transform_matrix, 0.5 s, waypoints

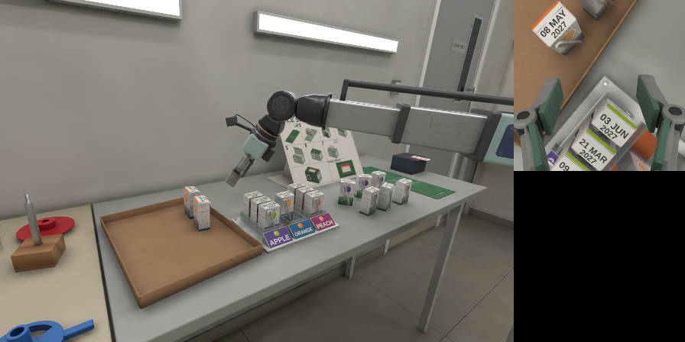R 575 -636 143, 35 -38 -86, -73 -68 0, 68. Base. Camera 906 -25 386, -52 -80 -31, -84 53 3
matrix: 0.580 -0.734 0.352 0.575 -0.629 -0.679 -0.379 -0.636 0.517 -0.002 -0.856 0.143; gripper: 0.068
base: 0.000 0.000 0.000

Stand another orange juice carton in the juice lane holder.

matrix: 0.840 -0.180 0.513 0.619 -0.154 -0.984 -0.093 -0.724 0.521 -0.001 -0.854 0.139
